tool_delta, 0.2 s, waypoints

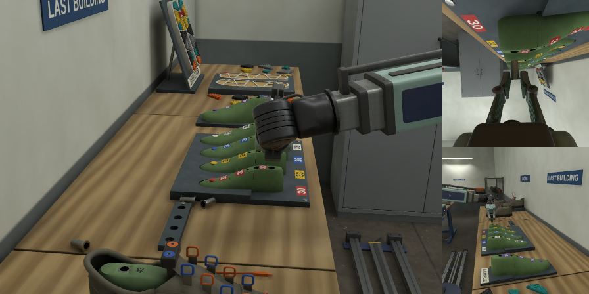R 119 399 1125, 8 50 86, -100 0 10, 18. Camera 517, 1 34 94, 100 -2 0

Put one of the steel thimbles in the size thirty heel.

R512501507500500500482
